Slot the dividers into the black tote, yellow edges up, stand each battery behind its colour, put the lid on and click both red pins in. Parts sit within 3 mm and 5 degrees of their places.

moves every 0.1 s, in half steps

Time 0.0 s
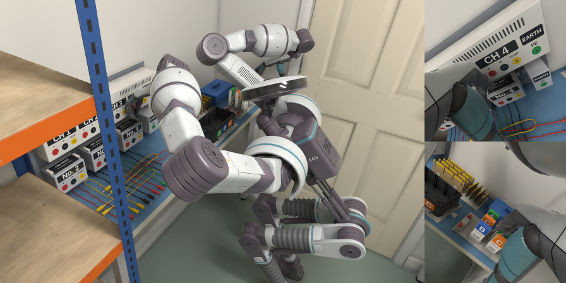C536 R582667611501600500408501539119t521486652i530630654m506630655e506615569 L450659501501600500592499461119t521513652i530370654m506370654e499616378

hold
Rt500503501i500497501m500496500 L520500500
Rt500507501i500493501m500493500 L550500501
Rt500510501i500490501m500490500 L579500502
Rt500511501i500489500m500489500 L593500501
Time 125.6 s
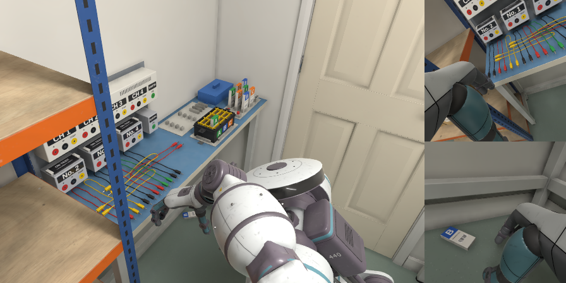C536 R519890602459590486466500594034t521521653i521595655m509554592e633811508 L489684397500600500596500473119t521514652i530370654m506370654e551621279

R408534541495518511500
R410534541495518513500
R419532538495516511500
R450520523497510506500
R481506508
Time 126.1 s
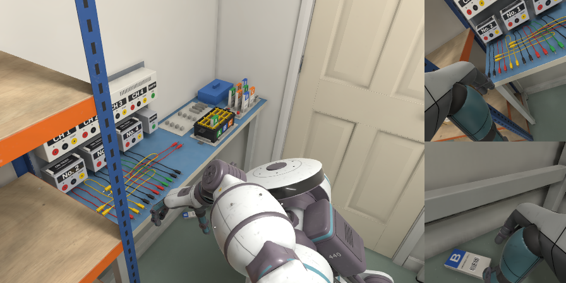C536 R499897610451586486477502597034t521521653i521595655m509554592e607816512 L489684397500600500596500473119t521514652i530370654m506370654e551621279

R502502500502502500500
R502500500
hold
R498502498
R483510494500500504500
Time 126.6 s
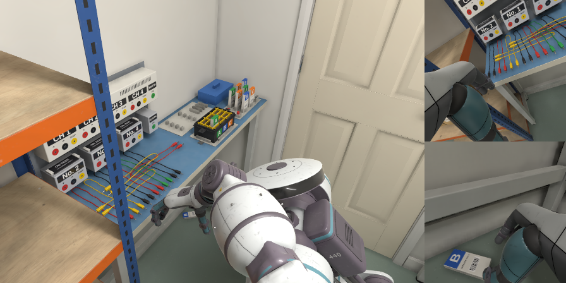C536 R499897610450586487477502597034t521521653i521595655m509554592e607817511 L489684397500600500596500473119t521514652i530370654m506370654e551621279

R465520487499500506500
R454526484499500508500
R452526483499500508500
R454526482499502508500
R452524483497502508500
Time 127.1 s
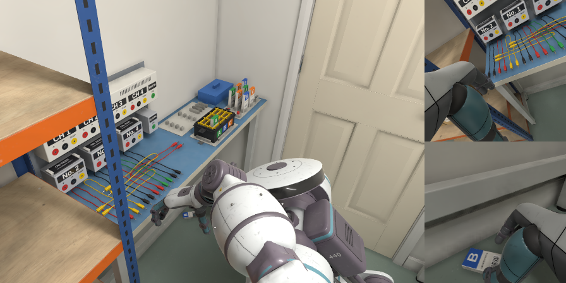C536 R488903606445582486477501597034t521521653i521595655m509554592e598818511 L489684397500600500596500473119t521514652i530370654m506370654e551621279

R452526483497500508500
R456524486499500508500
R473516491
hold
hold
hold
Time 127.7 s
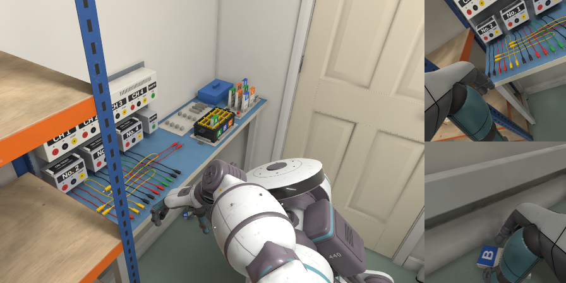C536 R479907603441579485478502597034t521521653i521595655m509554592e591817512 L489684397500600500596500473119t521514652i530370654m506370654e551621279

hold
hold
R500502498
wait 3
R494506501
R488512501
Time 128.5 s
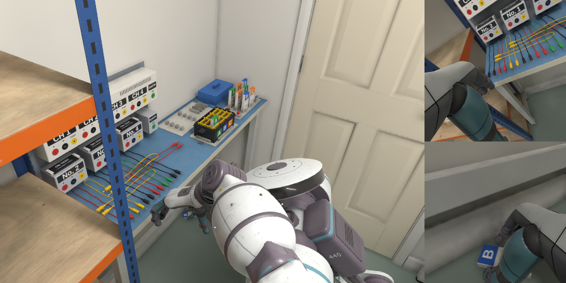C536 R479908602441579485477502597034t521521653i521595655m509554592e591817512 L489684397500600500596500473119t521514652i530370654m506370654e551621279

R484514502
R486514501
hold
hold
Rt499504500i500497500
R498504498t499505500i500495500
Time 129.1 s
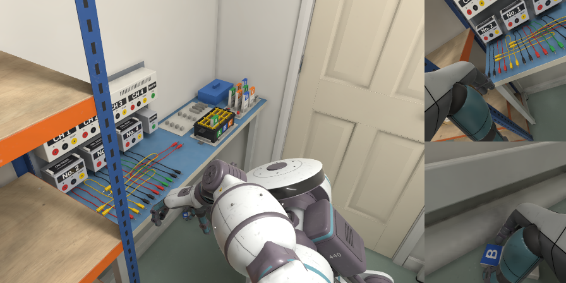C536 R476910602441579485477502597034t522520653i522595655m509554592e587816514 L489684397500600500596500473119t521514652i530370654m506370654e551621279

hold
Rt499505500i500495500
R500504500i501495500
Rt499505500
Rt499505500i500495500
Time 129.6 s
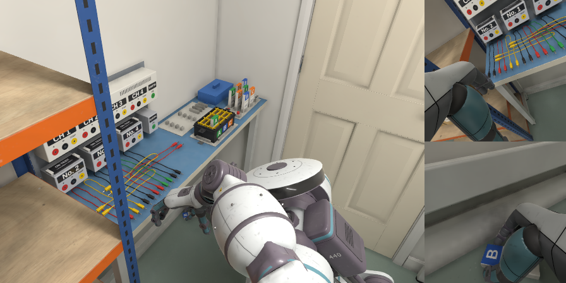C536 R476910602441579485477502597027t522523654i523588655m509554592e587816514 L489684397500600500596500473119t521514652i530370654m506370654e551621279

Rt499501500i500499500
Rt499507499i500495499m500500499
Rt500512498i501490498m500500496
Rt500516497i502487497
Rm500500496
Rt500516497i502487497m500500496
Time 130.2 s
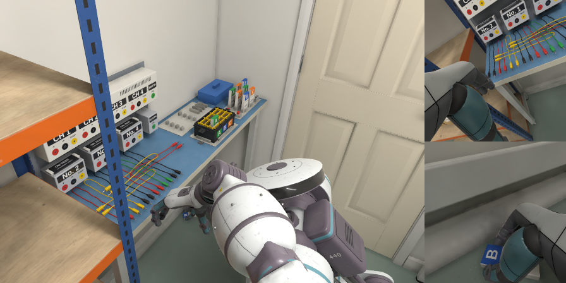C536 R476910602441579485477502597025t523525653i523586654m509554588e587816514 L489684397500600500596500473119t521514652i530370654m506370654e551621279

Rm500500496
Rm500500496
Rm500500496
hold
Rm500500496
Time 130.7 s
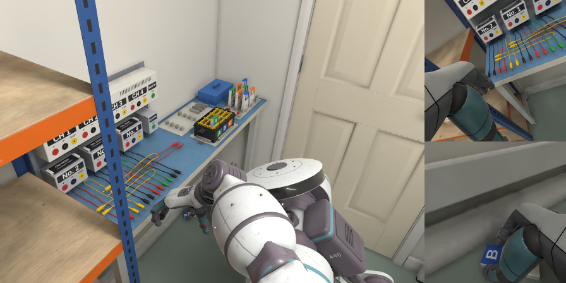C536 R476910602441579485477502597025t523525653i523586654m509554582e587816514 L489684397500600500596500473119t521514652i530370654m506370654e551621279

hold
R502498502
R508490503m500502498
R523482506
R539480508
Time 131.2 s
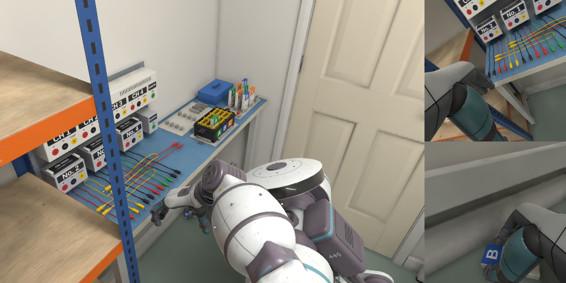C536 R479908603441579485477502597026t522525653i523586654m509556578e590817513 L489684397500600500596500473119t521514652i530370654m506370654e551621279

R555484511
R565484510500498500500
R577482503500496500500
R586476492500494498500
R592472477502492496500
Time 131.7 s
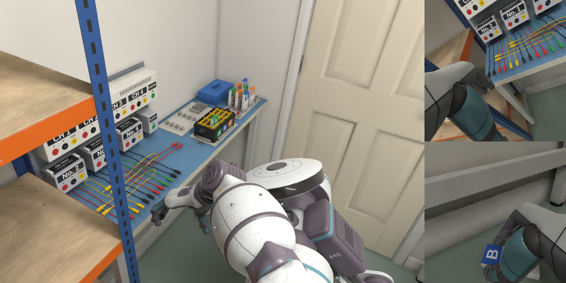C536 R499903604443580484475501597026t522525653i523586654m509556578e609815513 L489684397501600500596500473119t521514652i530370654m506370654e551621279

R597466466502490496500e613484479
R600466458501488494500e616476479
R600466456501488494500
R600464456501488494500
R602466456501488494500
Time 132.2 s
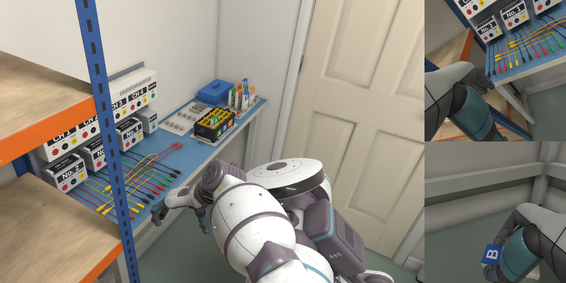C536 R526894594449584481466501594026t522525653i523586654m509556578e638809507 L489684397501600500596500473119t521514652i530370654m506370654e551620279

R598466458499488494500
R591470461499488494500
R566478472500490496500
R533490485
hold
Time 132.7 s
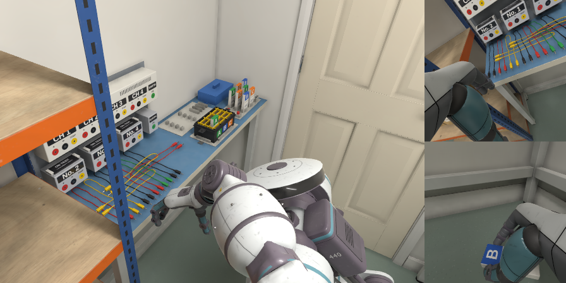C536 R543889587453586479460501592026t522525653i523586654m509556578e659798506 L489684397500600500596500473119t521514652i530370654m506370654e551620279

hold
hold
hold
Rt502513498i501488498
Rt502510499i501491499
Rt502508499i501493499
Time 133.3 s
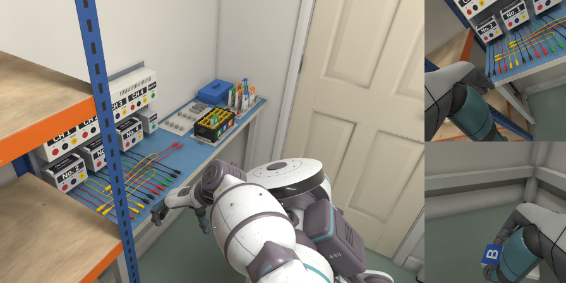C536 R543889587453586478460501592026t522525653i522587655m509556578e659797507 L489684397500600500596500473119t521514652i530370654m506370654e551620279

R502500498502500498500t501506499i501494499
R511498493507496487500t500505499i501495499m500499502
R523498488514494477500m500499503
R531496487519492470500t500504499i500496499m500499504
R532498483521492468500m500499504
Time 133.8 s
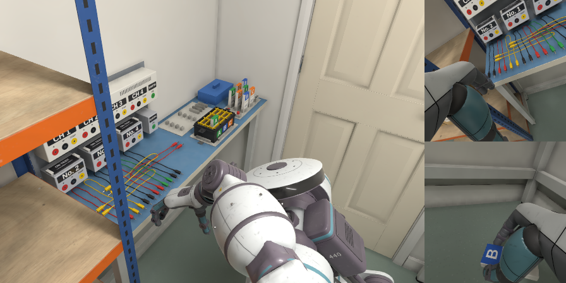C536 R548889585467593484456499590026t523525653i522587655m509555581e660800500 L489684397500600500596500473119t521514652i530370654m506370654e551620279

R533498485521492468500t500504500i500497500m500499504
R532498483521492468500
R532498483521492468500m500500502
R532500481521492466500t500503499m500500502
R532502483519492466500
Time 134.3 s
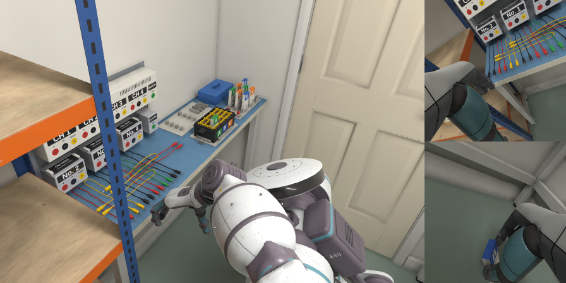C536 R557888582495600502449496586026t522525653i522588655m509554585e660804489 L489684397500600500596500473119t521514652i530370654m506370654e551620279

R532502483519492466500
R532502483521492468500t500503500m500500501
R532502481521492468500
R532502481521492466500
R534504481519492466500m500500501
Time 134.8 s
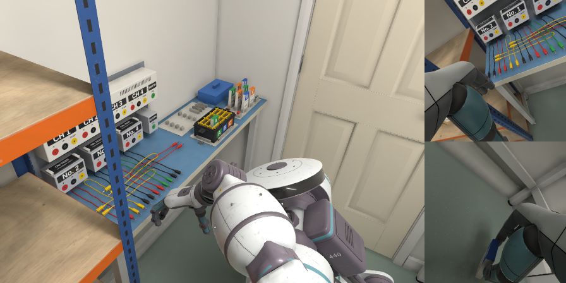C536 R566888578520596519443496582026t522525653i522588655m509554587e659806480 L489684397500600500596500473119t521514652i530370654m506370654e551620279

R534504481519492468500
R534504483519492468500
R530504483519492468500e507498489
R529506483517492470500e508496495
R519502490512496481500e504498496
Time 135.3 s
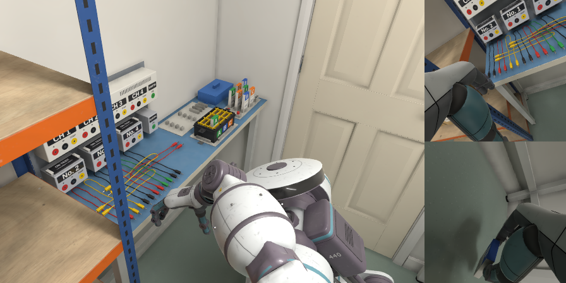C536 R577889574546580538435500576026t522525653i522588655m509554588e661806475 L489684397500600500596500473119t521514652i530370654m506370654e551621279

hold
R500500500
hold
hold
hold
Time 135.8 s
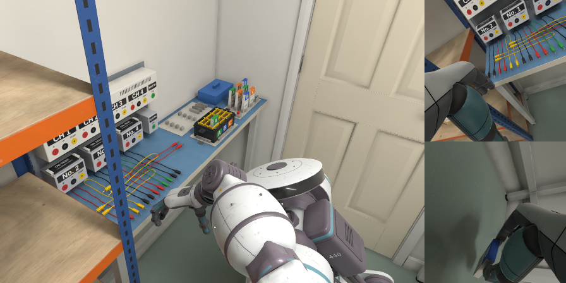C536 R578889574548578540435501576026t522525653i522588655m509554588e661806474 L489684397500600500596500473119t521514652i530370654m506370654e551621279

R508486499493498509500t500506499i501493498m500500499
R518472496484498518500t499508499i501492498m500500497
R526464496478498524500t499509499i501491498m500500496
R526460497476496526500t500511498i501490498m500500496
R528460495475496529500t501513498i502488498m500500496
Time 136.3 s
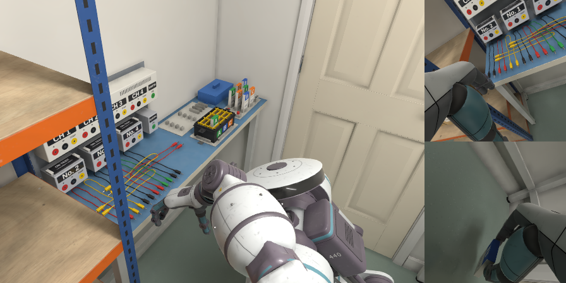C536 R583882573533590528433501575025t522525653i522587655m509554583e672796478 L489684397500600500596500473119t521514652i530370654m506370654e551621279

R526460496475496529500t501514497i502487497m500500496
R526462496475498529500t501516497i502485497m500501497
R526462497475498529500t501517497i502483496m500501498
R526466497476496526500
R522470498478498522500t502517497m500501499
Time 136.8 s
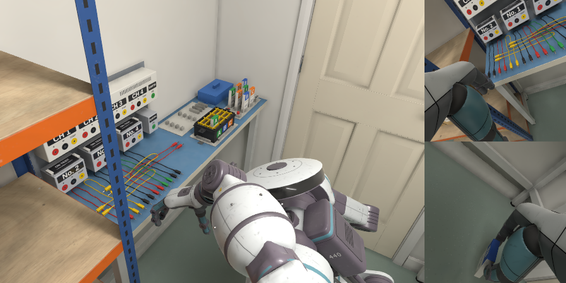C536 R588873571510599508431501573025t522526653i522586655m509555579e689775489 L489684397500600500596500473119t521514652i530370654m506370654e551621279

R514482499485500513500
R506492501495500507500t502514498i502486497
Rt501512498i502487497
R500500500t501507499i501492499m500500499
R500504500t500507499i501493499
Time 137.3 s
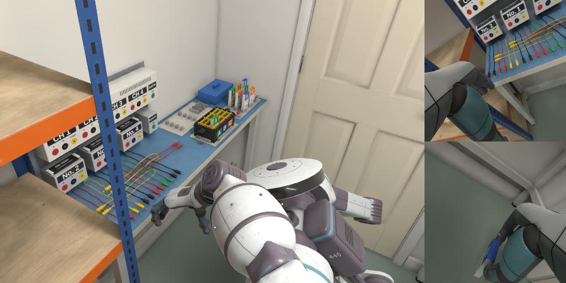C536 R590871571505600504431501573026t522525653i522587655m509556578e692768494 L489684397500600500596500473119t521514652i530370654m506370654e551621279

R500524500495500507500t500506499i500494499m500500501
R502548502489500513500t500505499i500494499
R504560504485500515500m500499503
R504562502486500517500i501494499
R502562504486500517500t501507499i501493499
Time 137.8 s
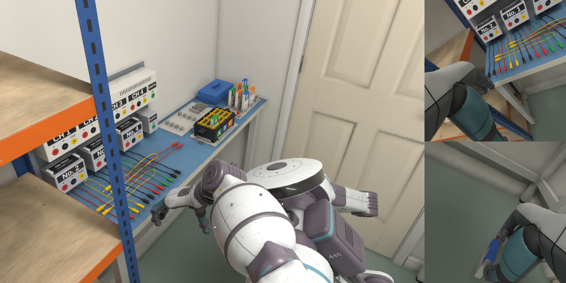C536 R590884571493600494431500572026t522525653i522587655m509555581e690766502 L489684397500600500596500473119t521514652i530370654m506370654e551621279

R504558502487500515500
R502534504491500511500t501508499i501492498m500501499
R502512500t500509499m500501498
hold
Rt500508499
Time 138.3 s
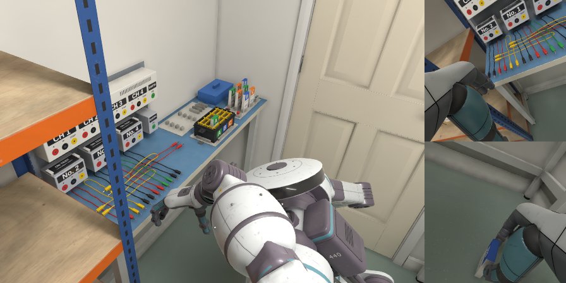C536 R590891571487599489431499572026t522525653i522587654m509556579e688762512 L489684397500600500596500473119t521514652i530370654m506370654e551621279

Rm500500499
R500502500
hold
R500504500
R500504500
R500504500
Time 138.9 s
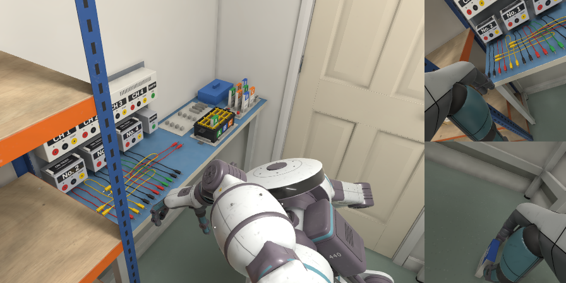C536 R590891571487599489431499572026t522525653i522587654m509556579e687763512 L489684397500600500596500473119t521514652i530370654m506370654e551621279

R500504502
R500500500
hold
hold
hold
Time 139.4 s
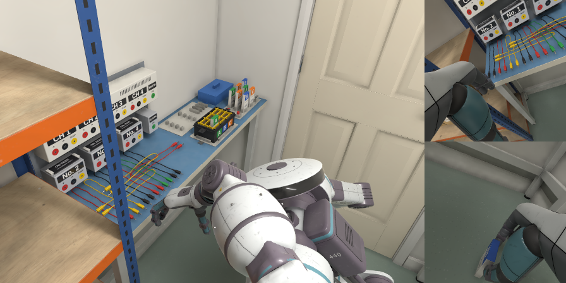C536 R590891571487599489431499572027t522525653i522587655m509556579e687763512 L489684397500600500596500473119t521514652i530370654m506370654e551621279

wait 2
Rt500504500i500496500
Rt500499500i500499500
Ri500501500
hold
Rt500499500i500501500
Ri500501500
Rt500497500i499503500
hold
Rt500499500i499503500m500499503
Ri500502500m500498508
R498498498t500501500i500502500m500498509
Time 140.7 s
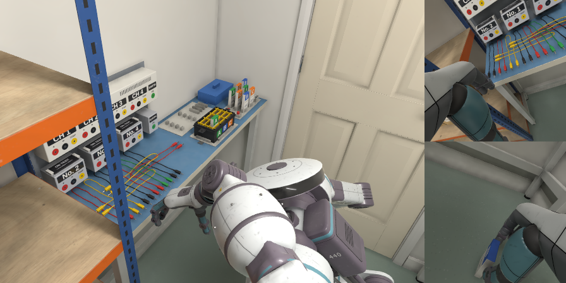C536 R590891571487599489431499572032t522521653i522592655m509554584e687763512 L489684397500600500596500473119t521514652i530370654m506370654e551621279

R495496494m500499509
R493496493m500501507
hold
hold
hold
Rt500504500i500496500
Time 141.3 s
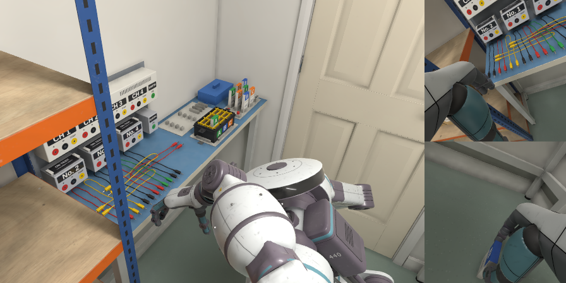C536 R589891570487599489431499572032t522522653i522593655m509555592e687764511 L489684397500600500596500473119t521514652i530370654m506370654e551621279

R498500498t500506500i501495500
hold
Rt500505500i501495500
Rt500503499i500496499
Rt501509498i501490498m500500497
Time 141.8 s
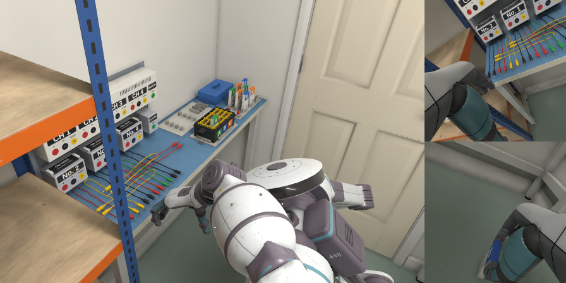C536 R588891570487599489431499572026t522526653i522589655m509555592e687764511 L489684397500600500596500473119t521514652i530370654m506370654e551621279

Rt501515497i502485497m500499496
Rt501516497i502485497
Rt501516497i502484497m500500496
Rt501517497m500500496
Rm500500496
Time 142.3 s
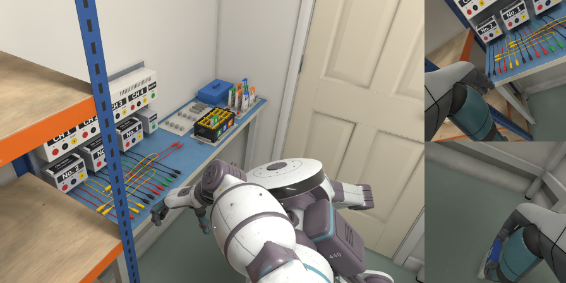C536 R588891570487599489431499572024t522527653i522588655m509554586e687764511 L489684397500600500596500473119t521514652i530370654m506370654e551621279

R500498500m500500496 L500498500
R500492500e501498494 L500492500e502492500
R500484500m500500496e503490494 L500484500e504486502
R500478500e504482498 L502476500e506478501
R500470500m500501497e506476499 L502470500e506474501
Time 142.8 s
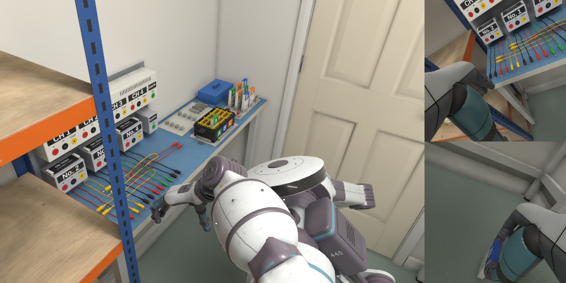C536 R588887569487599489431499572024t522527653i522588655m509554580e688762510 L490680397500600500596500473119t521514652i530370654m506370654e552618280

R500462502e506470499 L500464500e506466501
R500456502e508466499 L502456500e508460501
R500452500e508462499 L502450500e510456501
R500446500e510458497 L502444500e512454501
R498448500e510460499 L502448498e512452501
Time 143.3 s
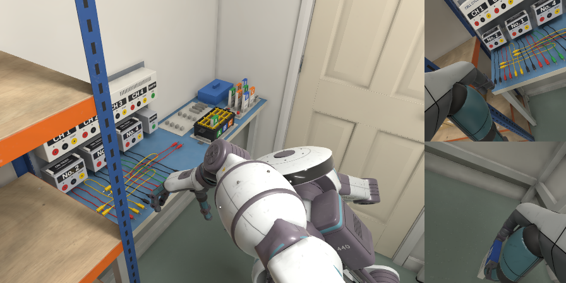C536 R588875570487599489431499572024t522527653i522588655m509555579e690753509 L490667397500600500596500473119t521514652i530370654m506370654e554608280

R498450500e508460499 L502450500e512450501
R498456500e506464499 L500456500500500502500e510450501
R500458500e506464499 L500458500e508450501
R500458500e506464499 L502458500e508448501
R500458500e504464498 L500458500e508446503
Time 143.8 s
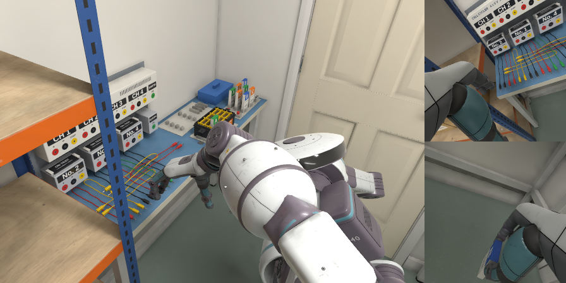C536 R588863570487599489431499572024t522527653i522588655m509555579e692743509 L490656397500600500596500473119t521514652i530370654m506370654e557595281

R500458500e504464498 L500456500e510446503
R498456500e506462499 L500456500e510446503
R500456500e506462499 L502458500e508446503
R500458500e504462500 L500458500e508446503
R500456500e506462497 L500456500e508448503
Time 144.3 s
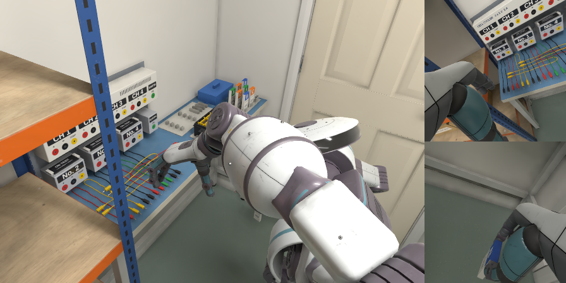C536 R588852570487599489431499572024t522527653i522588655m509555579e693734509 L490644397500600500596500473119t521514652i530370654m506370654e559580282

R500456502e506462499 L500456500e508450503
R500458502e504464500 L500458500e508450501
R500460500e504464500 L500460500e506450503
R498460500e504464498 L500460500e506450503
R500460500e504464498 L500460500e506450503
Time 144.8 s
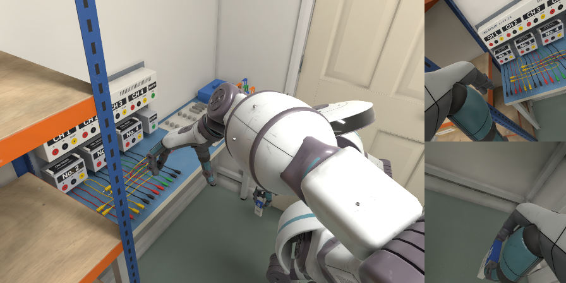C536 R588841570487599489431499572024t522527653i522588655m509555579e694724509 L490633397500600500596500473119t521514652i530370654m506370654e561567283

R500458500e504464498 L500460500e506450503
R500458500e504462500 L500460500e506452503
R498460500e504464500 L500460500e504454504
R500460500e504464500 L498460500e504454502
R500458500e506462497 L498456500e504454502
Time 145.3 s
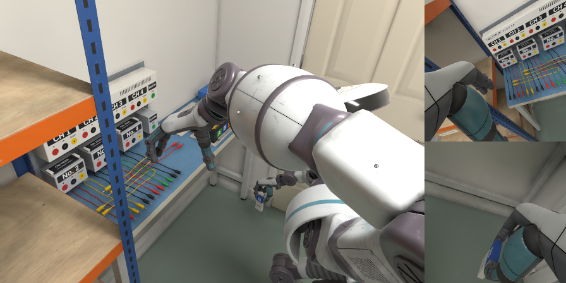C536 R588830570487599489431499572024t522527653i522588655m509555579e695715508 L490623397500600500596500473119t521514652i530370654m506370654e562555284

R500458500e506462497 L498458500e504454504
R500460500e504464500 L500460500e504456504
R502462500e504464500 L500462500e504456502
R502458500e504462500 L500458500e504456502
R500456500e506460497 L498456500e504456502
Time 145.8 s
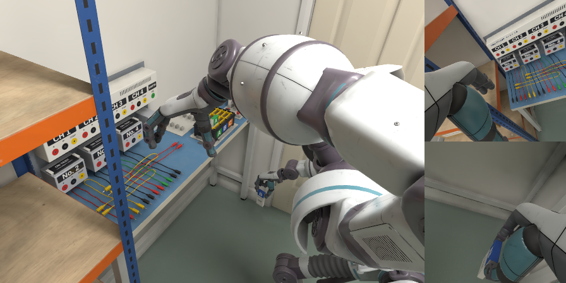C536 R588819570487599489431499572024t522527653i522588655m509555579e696706508 L490612397499600500596501473119t521514652i530370654m506370654e563543284

R500456500e504462500 L498458500e504456502
R500458500e504462500 L500458500e504456502
R500456500e504460500 L500456500e504456502
R500454500t502516497m500501499e504460500 L500456500e504456502
R500456500e504460500 L500458500e504456504
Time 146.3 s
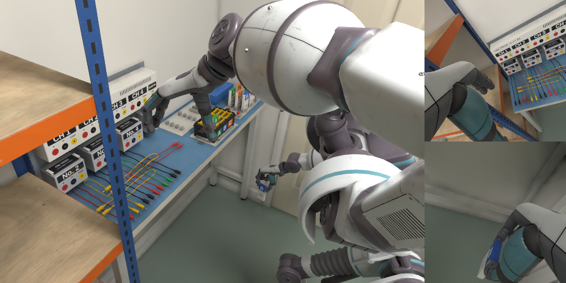C536 R588808570487599489431499572025t522527653i522588655m509556579e697695508 L490601397499600500596501473119t521514652i530370654m506370654e564532285

R500456500e504462500 L500456500e504456502
R500456500e504462500 L500456502e504456502
R500456500e504462500 L500456500e502458502
R500458500e504462500 L500456500e502458502
R502460500e504462500 L498460500e502456502
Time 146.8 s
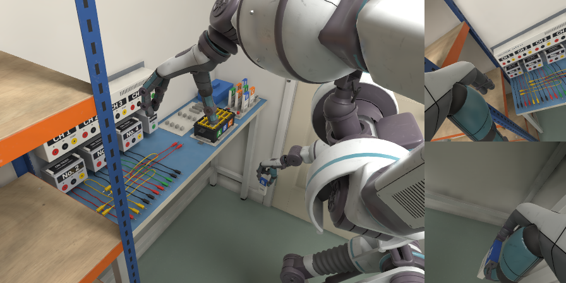C536 R588796570487599489431499572025t522527653i522588655m509556578e698686508 L490589397499600500596500473119t521514652i530370654m506370654e565521285

R502466500e502464498 L498468500e502454504
R502474500e500470498 L500474500500500498500e500458504
R502480500e500478500 L500482500e498472502
R502488498e502486500 L498488500e498486500
R502492498e502494500 Le498496500
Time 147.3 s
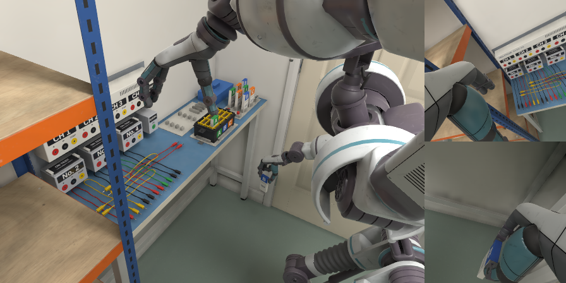C536 R588791569487599488431500572025t522527653i522588655m509556578e698679507 L489584397501600500596499473119t521514652i530370654m506370654e564512286

R500496500e502496500
Re500498500
hold
hold
hold
R498492500e500496500 L500492500
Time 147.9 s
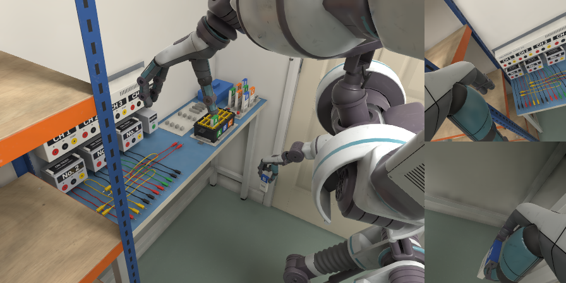C536 R588791570487599489431499572025t522527653i522588655m509556578e698678507 L489584397500600500596500473119t521514652i530370654m506370654e564511286

R494478503e500486500 L502478500e502486498
R492462503e500474500 L504462500500500502500e506470495
R494450503502500502500e502464500 L504448500e510458497
R494442501e506458499 L504438498e512452497
R496446500e504460500 L504444498500500500500e510452499
